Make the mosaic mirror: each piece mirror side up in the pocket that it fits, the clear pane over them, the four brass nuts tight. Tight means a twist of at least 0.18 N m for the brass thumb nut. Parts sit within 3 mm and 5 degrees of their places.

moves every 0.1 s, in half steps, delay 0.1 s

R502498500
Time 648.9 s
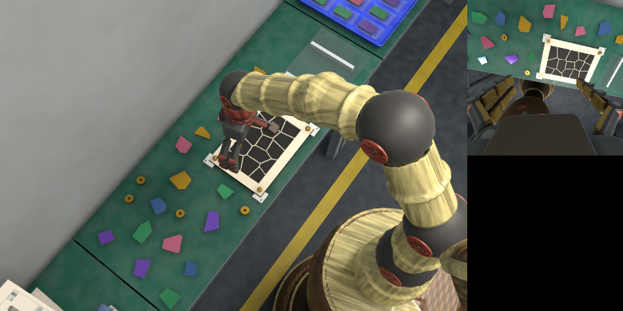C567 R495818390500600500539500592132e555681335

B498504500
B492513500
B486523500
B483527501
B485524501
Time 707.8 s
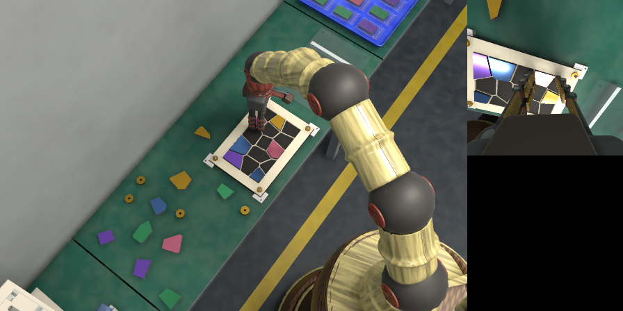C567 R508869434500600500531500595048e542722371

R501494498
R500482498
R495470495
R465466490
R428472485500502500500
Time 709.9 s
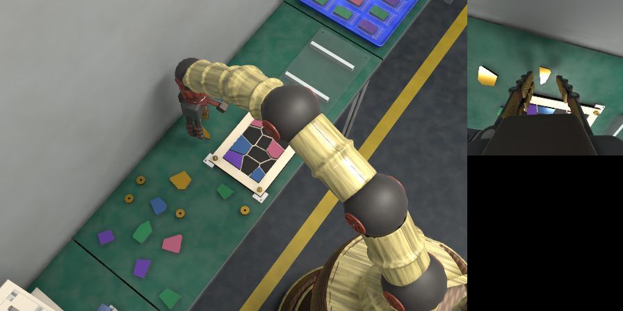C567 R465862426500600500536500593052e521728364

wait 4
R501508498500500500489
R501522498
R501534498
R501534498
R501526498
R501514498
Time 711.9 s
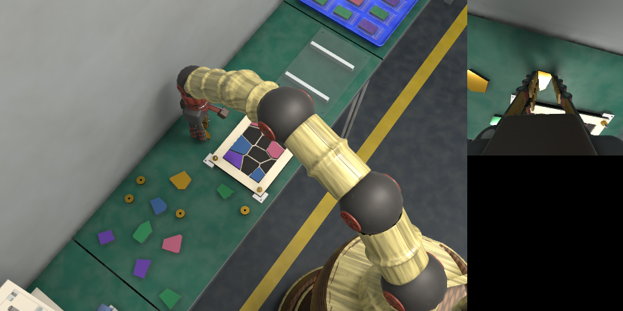C567 R465872426500600500536500593030e520734367

R501494498
R501482498
R505466495502498500496
R523448484502482500500
R548444468500464500500
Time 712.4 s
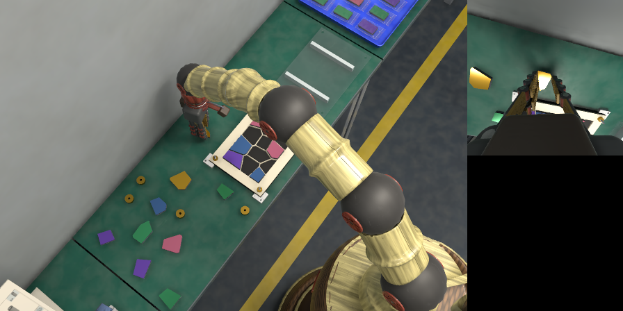C567 R466867426500600500534500594029e520732366

R577460452498442500500
R597486441498426499500
R602498436500420498500
R602498436500420498500
R600500437498422499500
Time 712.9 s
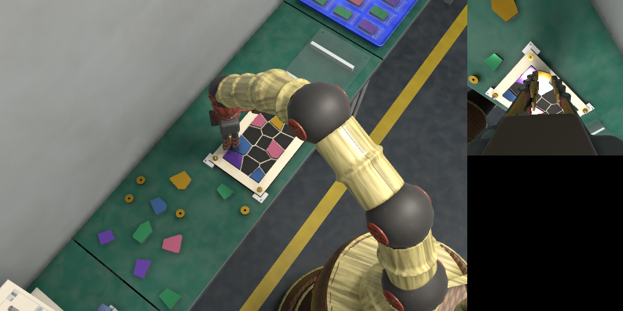C567 R488861412500600501474499597029e532715358

R596502439498424499500
R582508449500436498500
R564514460500450498500
R542512471500466498500
R524506482500478500500
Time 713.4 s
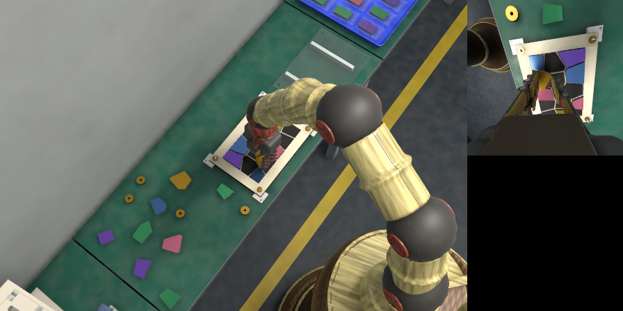C567 R510864399500600500425500566029e543707352

R512500491
hold
hold
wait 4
R502502500
R502506500
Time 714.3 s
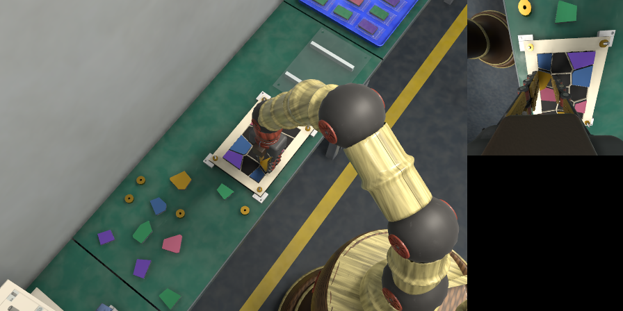C567 R512865398500600500421500561029e544707352

R502510500
R500512500
R500510498
R501504498
hold
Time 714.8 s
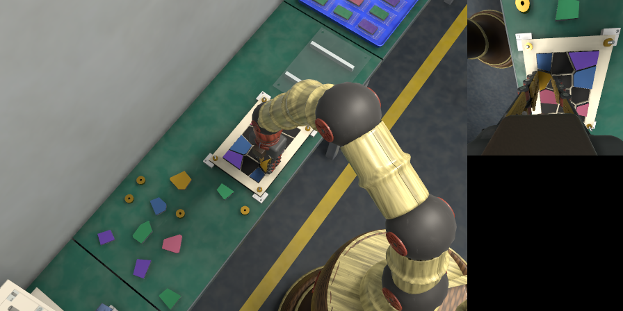C567 R512868398500600500421500561029e543709354

hold
hold
R500496498500498500520
hold
hold
hold
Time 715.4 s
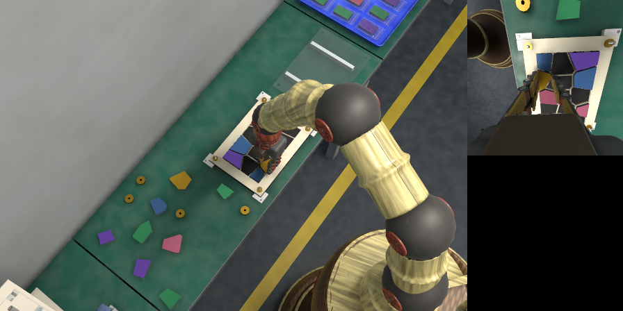C567 R512869398500600500420500561029e543709354

hold
hold
hold
hold
R501488498
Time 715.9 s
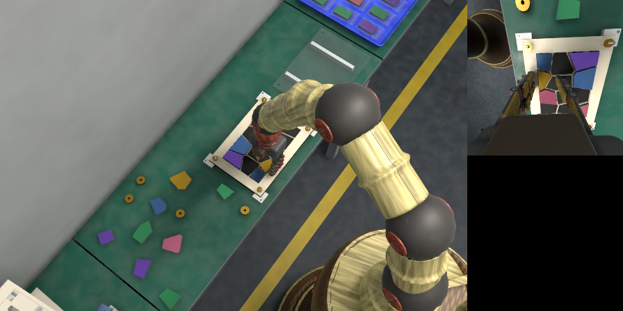C567 R512869398500600500420500560050e543709354

R501474496
R480466486
R444470466
R413482449500502500500
R397492441
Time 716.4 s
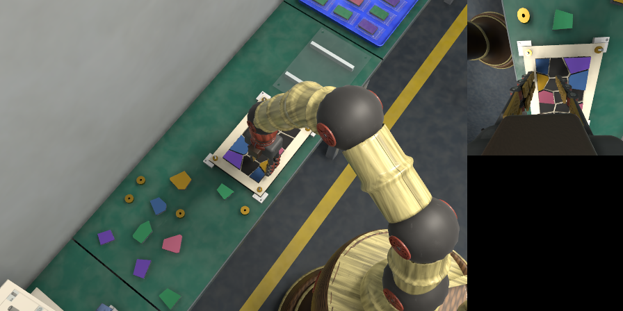C567 R509864397500600500420500561050e542706350

R394496437
R394496437
R395496439
R394498437
R394498437
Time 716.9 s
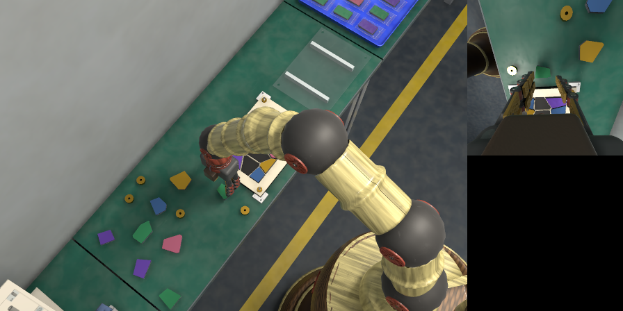C567 R478862379501600501421500561050e527708340

R392498438
R394498437500502500500
R395496439
R395496439
R397498441
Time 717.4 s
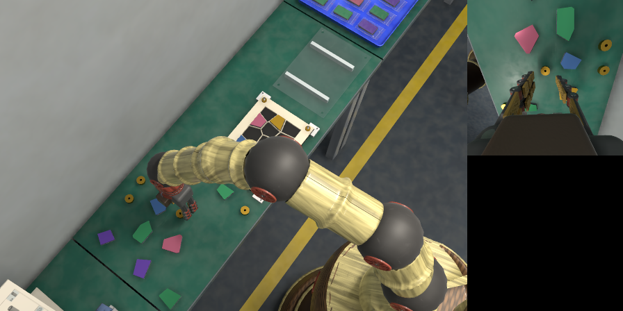C567 R449862362501600501422501562049e512715331

R407498447
R421498455
R443496469
R464496480
R485496489
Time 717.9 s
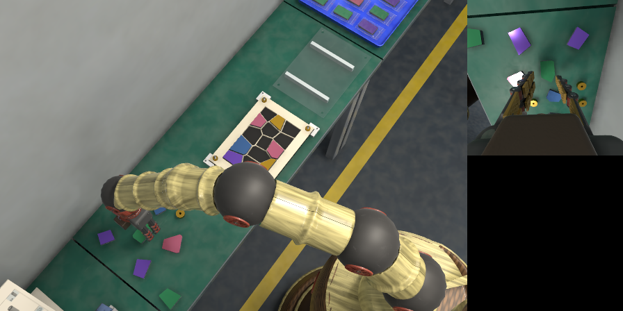C567 R426863349501600501422501562050e500723323

R497496497499502502500
R500496502
hold
hold
hold
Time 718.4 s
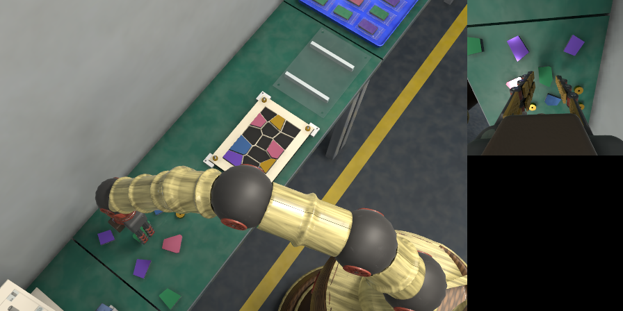C567 R423863347500600500422500563049e499724323

hold
R505496503
hold
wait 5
R502508501
R502520501
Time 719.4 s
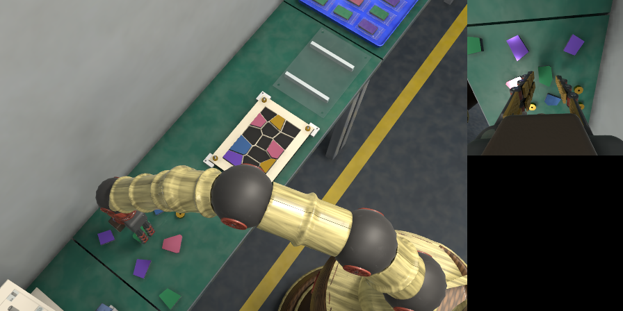C567 R424863348500600500422500563049e499724323

R502532501500498500500
R502534500
R504528499
R504516499
R502502501
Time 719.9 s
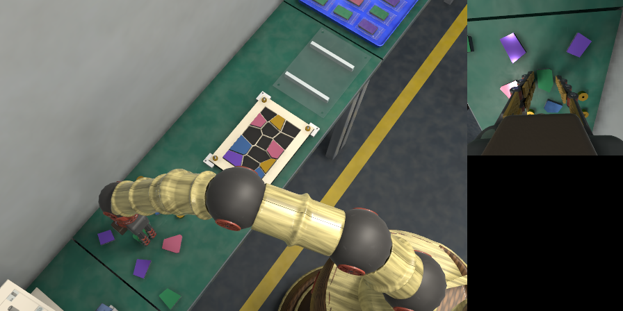C567 R424871348501600500422501562050e497729324

hold
R502496501
hold
R502498501500500500485
hold
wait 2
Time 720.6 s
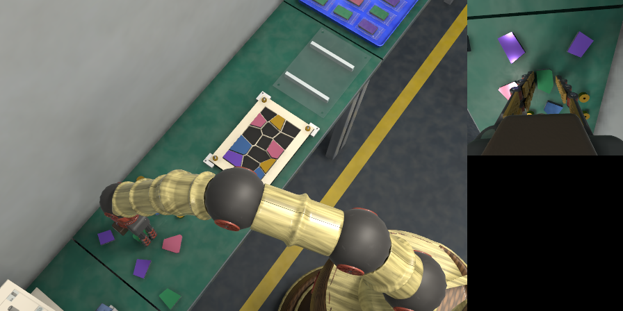C567 R424872348501600500422500562050e496730324

hold
hold
R502496500
hold
R502494500500500502496
R502480501
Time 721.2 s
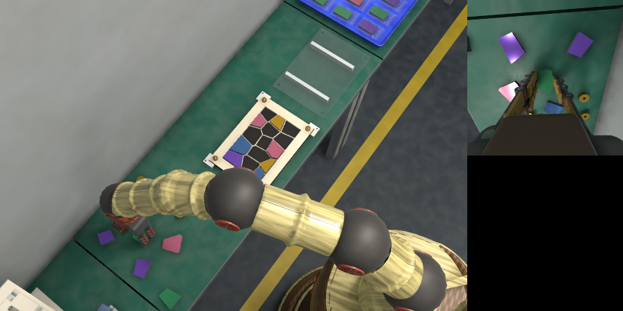C567 R424872348501600500422500562037e496729324

R507462504500502500500
R529448520500514500500
R557448538500528500500
R582464558498542500500
R599486570498552499500
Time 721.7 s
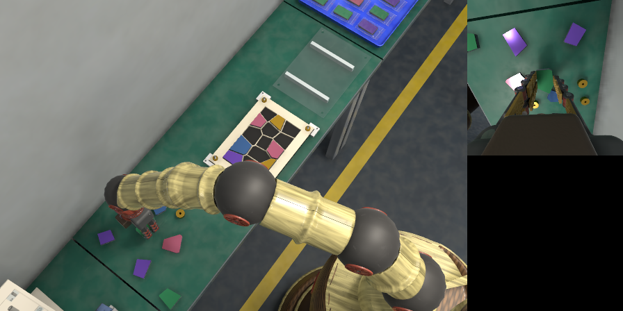C567 R429863352499600501428499570037e503721325

R607498575500554498500
R605498575501554498500
R604496573501556498500
R604496573501556498500
R604496573501554498500
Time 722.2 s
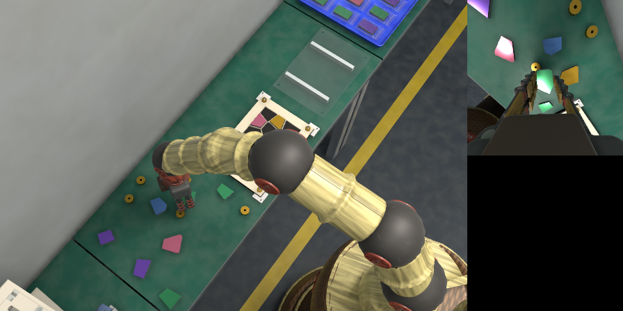C567 R456861371499600500471500596037e517713336

R604498573501554498500
R604498573500556498500
R604498573500556500500
R604500573502554500500
R599500569501552498500
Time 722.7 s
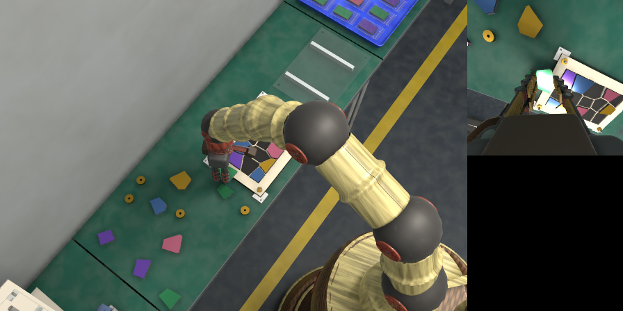C567 R484861391499600499522501597037e532709347

R584508558501544498500
R567512547501536498500
R545512532501524498500
R527506518501514498500
R512502505
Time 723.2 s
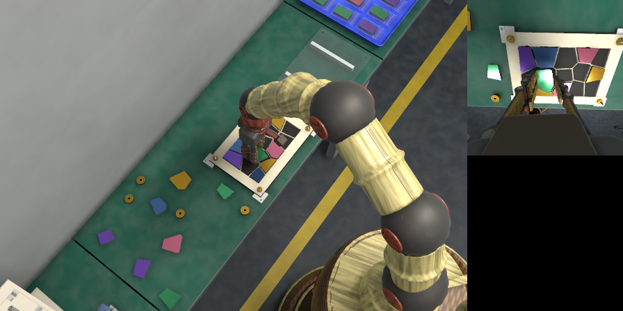C567 R504864406499600499556501583037e541710356

R504498499502502500500
R501496498
hold
hold
hold
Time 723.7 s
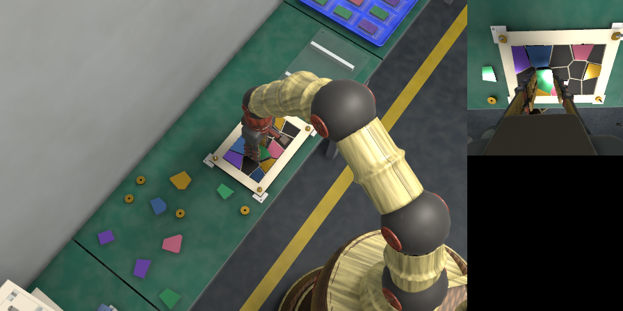C567 R506865407500600500559500581037e542711356

R499496496
hold
hold
hold
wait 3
R501502498
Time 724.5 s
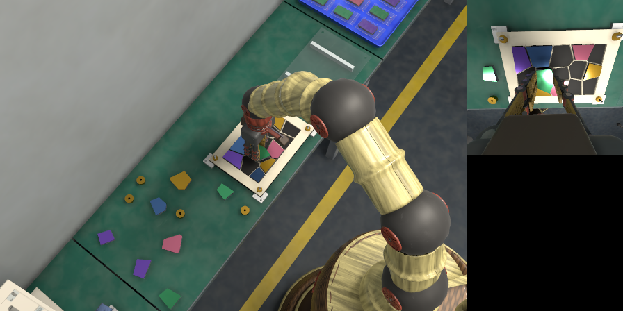C567 R506865407500600500559500581037e542710356

R501508498
R501512498
R501512498
R501508498
R501504498
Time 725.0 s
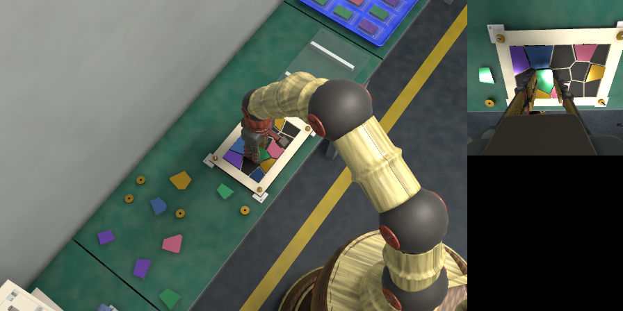C567 R506868407500600500559500581037e541712358

hold
hold
hold
R501496498500500500522
hold
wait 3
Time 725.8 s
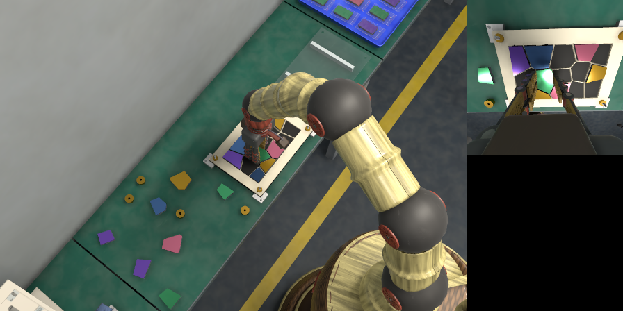C567 R506869407500600500559500581038e541713358

hold
hold
hold
R500488498
R500474498
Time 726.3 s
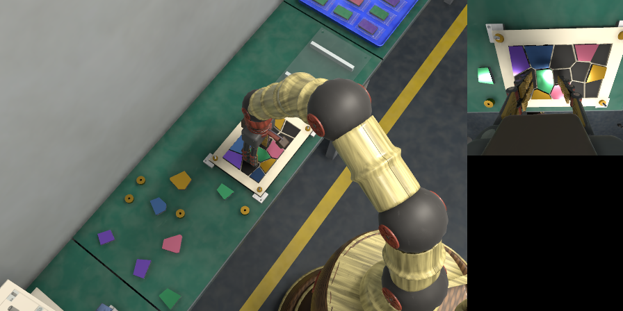C567 R506869407500600500559500581059e541713358

R479466491500502500500
R445470476500506500500
R413480464500508500500
R395490460500510500500
R389496459500512500500
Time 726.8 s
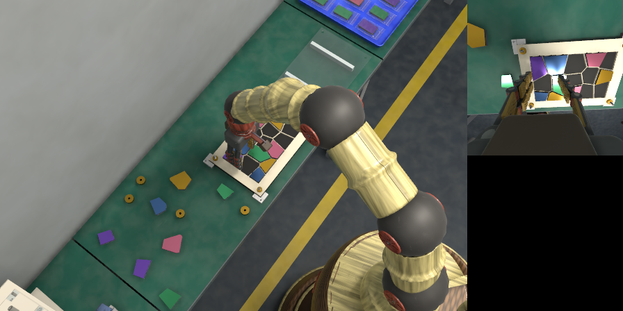C567 R493862402500600500563500578059e536711353

R389498457500512500500
R391496457500510502500
R395494458500510502500
R406496461500510502500
R418496468499508502500
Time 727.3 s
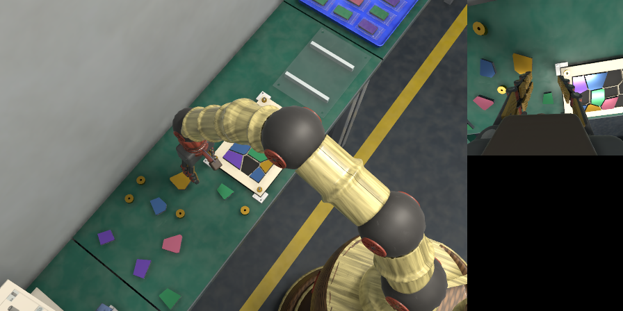C567 R463862391501600501570499571059e521716347

R441498477499506502500
R464496486
R484496492500502502500
hold
R500498498
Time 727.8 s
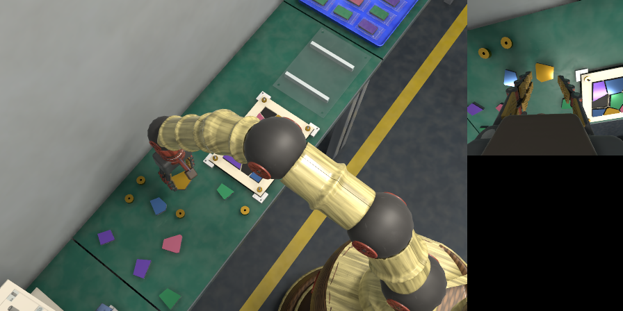C567 R451862386501600500573499568059e514720343

hold
hold
hold
R504496499
R504496501
hold
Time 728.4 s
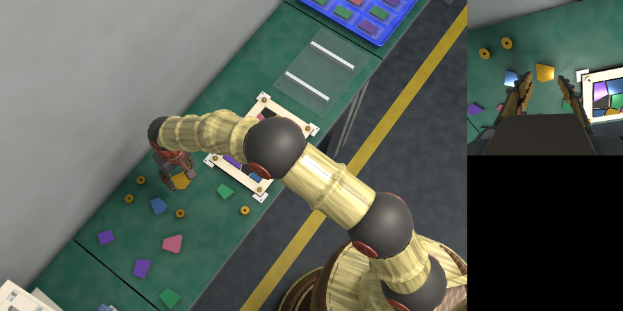C567 R451863386500600500573500568059e514720343

hold
hold
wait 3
R502508500
R501522498
R501534498
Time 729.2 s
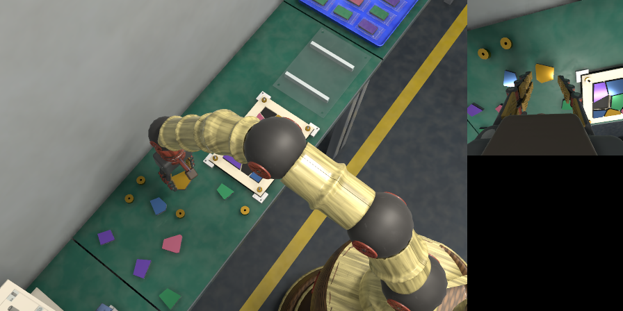C567 R451864387500600500573500568059e513720344

R502534500
R502526500
R502514500
R502504500
hold
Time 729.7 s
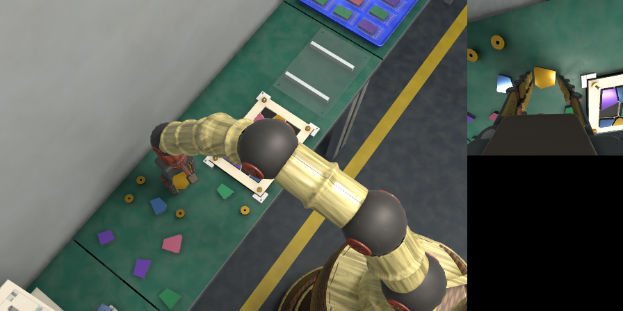C567 R451872387500600500573500568059e511725346

hold
hold
R501496498500500500486
hold
hold
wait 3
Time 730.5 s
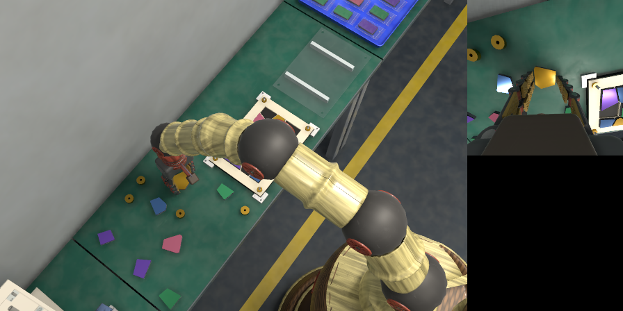C567 R451872387500600500573500568050e511726346

hold
hold
R502488500500500500496
R502470500
R517454510500484502500
R547448532500456500500
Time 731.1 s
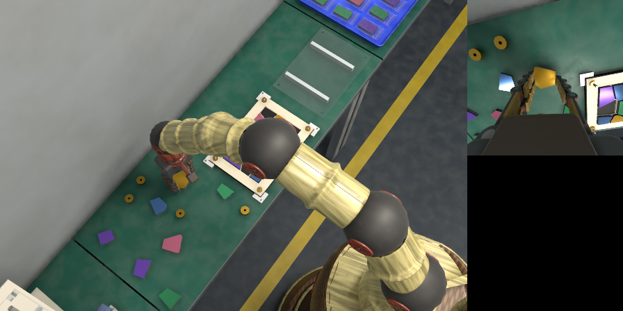C567 R451868387500600500572500569048e512724345

R576458551498428500500
R594478566498410500500
R601494570500402500500
R601498570501400498500
R601498570501398498500
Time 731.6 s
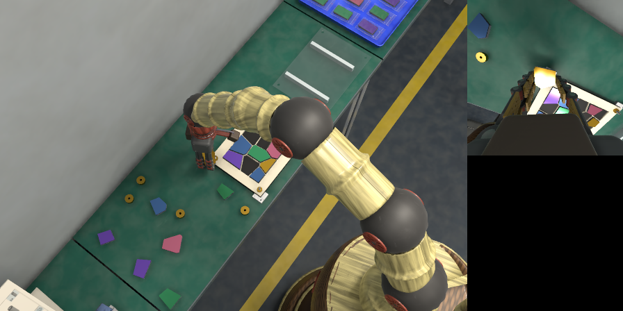C567 R473861402499600500506500600047e525716351

R601500568502398500500
R598502565500404500500
R586508557502416500500
R567512547502430500500
R544512530501452498500
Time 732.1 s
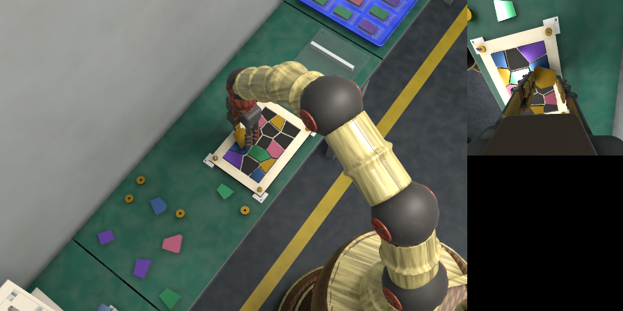C567 R498863420499600499428500569047e538715361

R527508516501472498500
R512502505502488500500
hold
hold
hold
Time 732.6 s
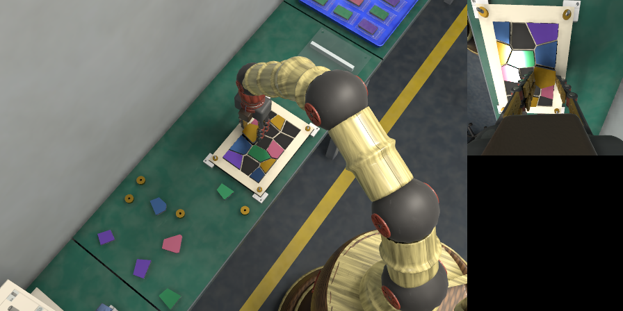C567 R503865424500600500417500555047e540717364

hold
hold
R501496496
hold
hold
R500496498
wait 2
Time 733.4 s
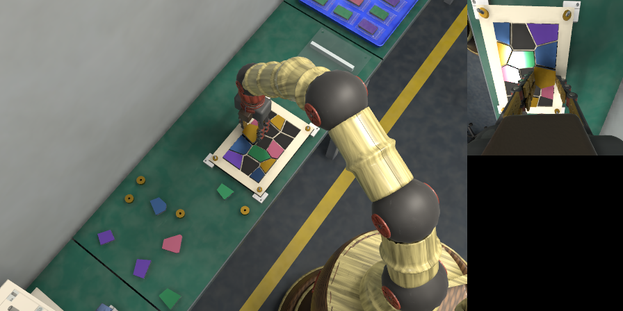C567 R503865423500600500417500555047e540717364

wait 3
R501502498
R501506498
R501510498500498500500
R502510500
R501510498
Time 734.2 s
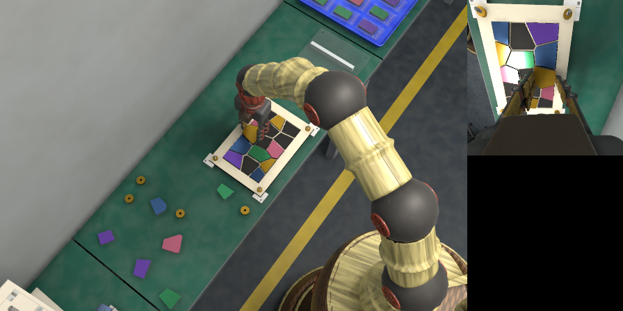C567 R503867424500600500416500555047e540718365

R501504498
R501500498
hold
hold
R501498498500500500510
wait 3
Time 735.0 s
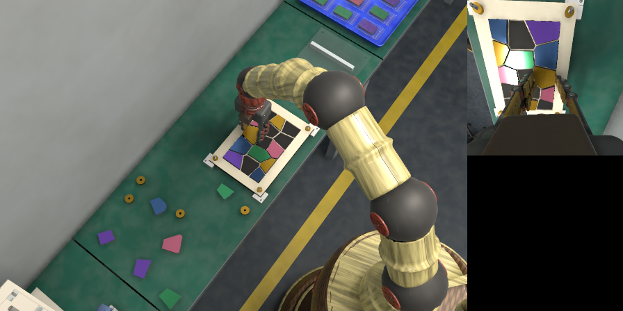C567 R503869424500600500416500554047e540719366

hold
hold
hold
hold
R499488496
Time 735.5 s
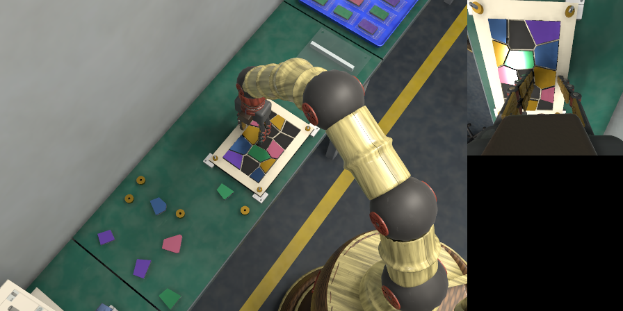C567 R503869424500600500416500555058e540719366

R499472496
R484464483500504500500
R453468458500510500500
R425480436500516500500
R410490425500518500500
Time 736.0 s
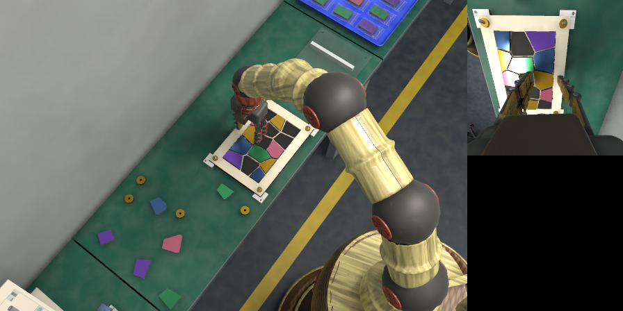C567 R498863420500600500418500557058e538716362

R407496422500518500500
R407496422500518500500
R407496422500520500500
R405496422500520500500
R405496422499518502500
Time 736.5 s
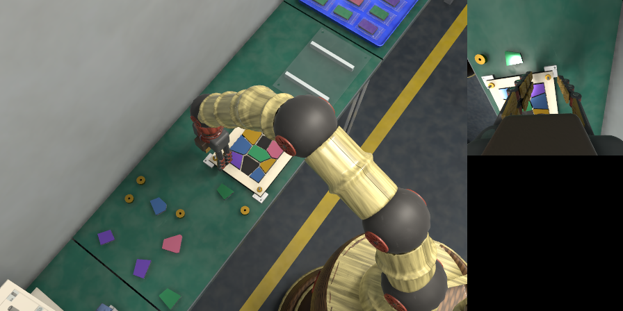C567 R473862399501600501429500571058e525715350

R407496422499518502500
R407496424500518502500
R409498423500518502500
R417498432499516502500
R431496443498514500500
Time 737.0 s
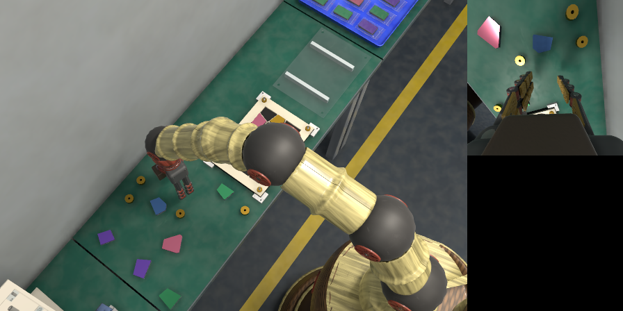C567 R447863378501600501443499582058e512719339

R449496459499510502500
R469498475499506502500
R485496487499504502500
hold
hold
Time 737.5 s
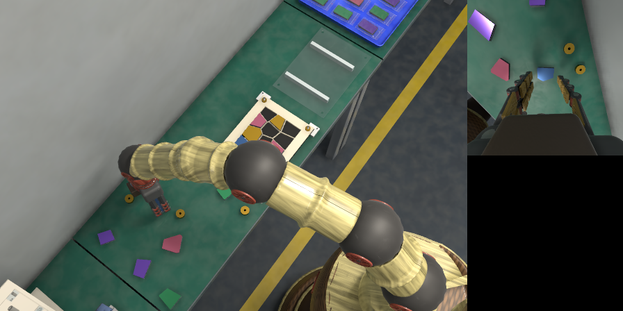C567 R434863368500600500450500587058e505722334

hold
hold
hold
R505498503
hold
hold
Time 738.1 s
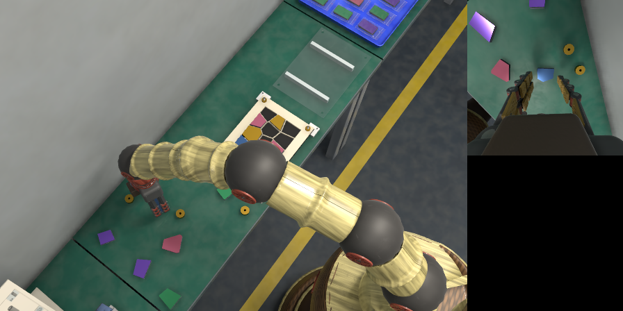C567 R434863368500600500450500587058e505722334

hold
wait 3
R502508501
R502520501
R502532500
R500532500
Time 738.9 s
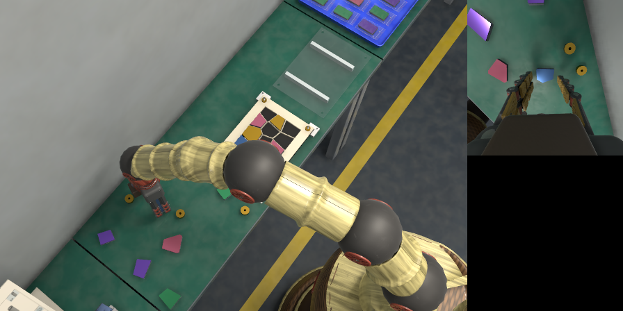C567 R435865368500600500450500587058e504724335

R502526500
R504514501
R502504501
hold
hold
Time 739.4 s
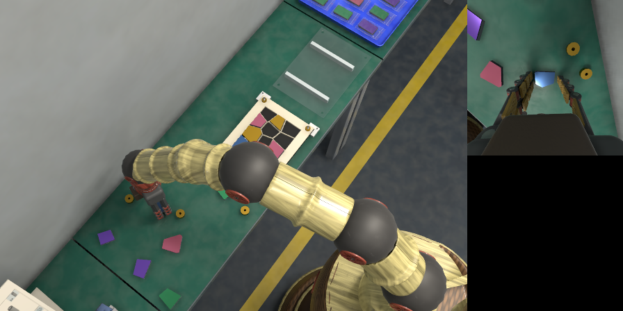C567 R434872369500600500450500587058e502728336

hold
R504496499500500500485
hold
hold
hold
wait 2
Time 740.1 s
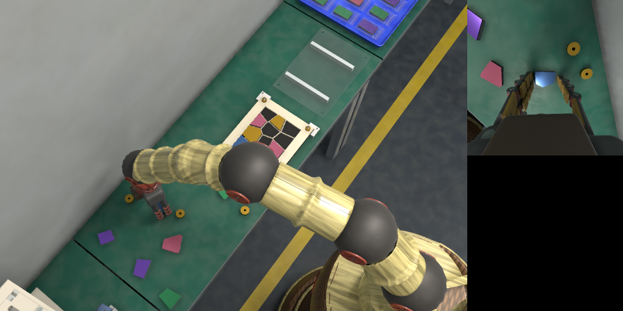C567 R435872368500600500450500587056e502728336

hold
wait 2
R502498500500500500496
R502488500
R502472500
R515456511500514500500
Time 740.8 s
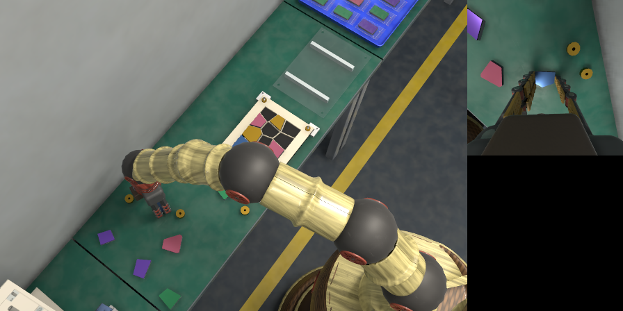C567 R435871368500600500450500587045e503728335

R542446527500538500500
R569456547500566500500
R589476563500586500500
R601494570500598498500
R602498572500600498500
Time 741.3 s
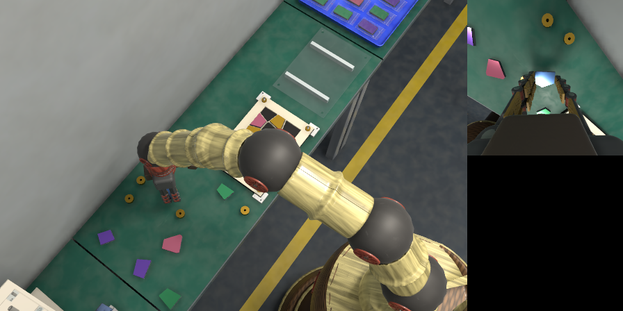C567 R445861376499600500484500599045e513718339

R601496570501600498500
R603496568501600498500
R603496568501600498500
R601496570501600498500
R603498570501600498500
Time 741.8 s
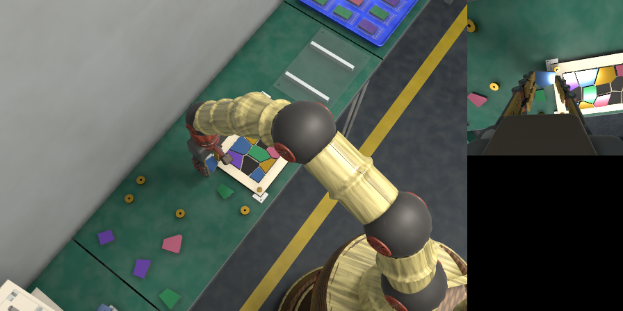C567 R475861397499600500577501564045e527713349

R601498570501600498500
R601498568501600498500
R599498567501600498500
R589504561502590500500
R576510549502576500500
